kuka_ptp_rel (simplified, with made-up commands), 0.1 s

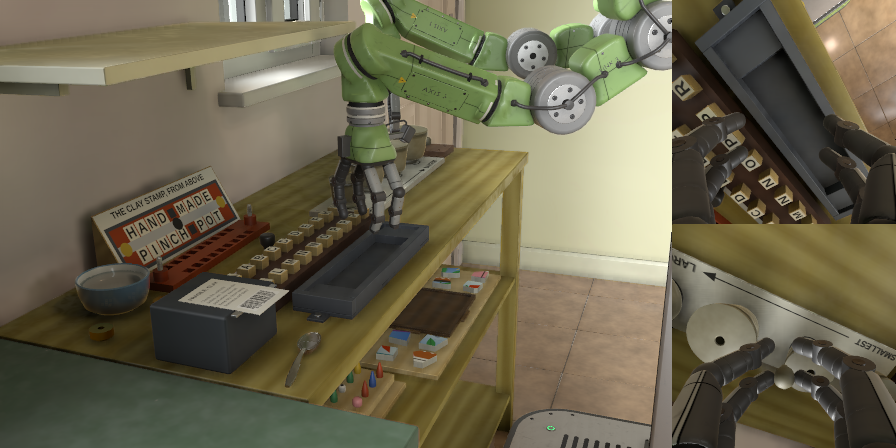R joints -19 -3 71 47 113 156 17, 507 -54 128, -1 -1 -100, -43 90 -1, 16, tips 19 -16 147, 18 16 146, -18 17 147, -18 -17 147. L joints 28 -36 81 67 122 146 59, 383 359 79, 0 0 -100, -82 57 0, 73, tips 19 45 146, 18 -44 146, -18 -44 146, -18 45 146. Torso joints 695. Base. Camera -61 1462 453, 39 -87 -31, -91 -40 -3

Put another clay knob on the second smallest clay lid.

R: PTP_REL {A1 -1.18, A2 1.58, A3 -1.79, A4 0.08, A5 0.38, A6 -0.42, A7 1.55}
R: GRIP(16.0)
L: PTP_REL {A1 -0.02, A2 -0.06, A3 0.03, A4 0.05, A5 -0.02, A6 0.01, A7 0.00}
L: GRIP(73.8)
